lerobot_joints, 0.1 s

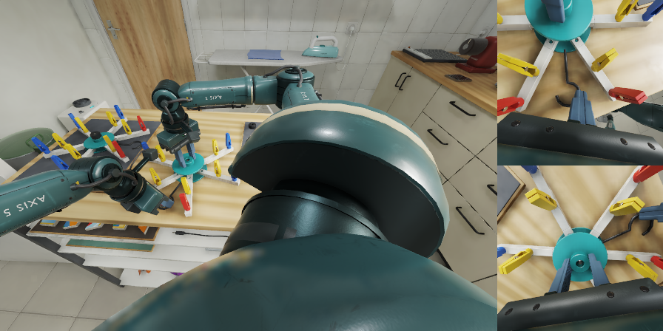R joints 71 73 -75 104 -96 88 -142, 426 -383 53, 1 0 -100, 12 99 0, 32. L joints 98 -21 -120 64 -54 44 149, 392 -243 21, -7 -39 -92, -98 19 -1, 0. Torso joints 408. Base. Head -65 45. Camera 64 -73 458, 30 -64 -70, -90 -43 0
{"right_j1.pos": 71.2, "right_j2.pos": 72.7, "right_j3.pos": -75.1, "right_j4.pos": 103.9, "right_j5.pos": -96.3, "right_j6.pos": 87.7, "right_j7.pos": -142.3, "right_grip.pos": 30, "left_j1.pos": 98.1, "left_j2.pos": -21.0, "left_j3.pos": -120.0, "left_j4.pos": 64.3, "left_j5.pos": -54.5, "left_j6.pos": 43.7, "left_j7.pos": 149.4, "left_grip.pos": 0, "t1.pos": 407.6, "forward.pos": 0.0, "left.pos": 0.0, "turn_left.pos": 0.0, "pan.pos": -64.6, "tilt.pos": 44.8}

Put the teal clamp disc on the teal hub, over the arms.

{"right_j1.pos": 69.6, "right_j2.pos": 72.3, "right_j3.pos": -75.8, "right_j4.pos": 103.2, "right_j5.pos": -97.4, "right_j6.pos": 85.7, "right_j7.pos": -142.5, "right_grip.pos": 0, "left_j1.pos": 97.6, "left_j2.pos": -21.2, "left_j3.pos": -120.3, "left_j4.pos": 63.8, "left_j5.pos": -54.6, "left_j6.pos": 43.7, "left_j7.pos": 149.2, "left_grip.pos": 0, "t1.pos": 407.4, "forward.pos": 0.0, "left.pos": 0.0, "turn_left.pos": 0.0, "pan.pos": -64.6, "tilt.pos": 44.8}
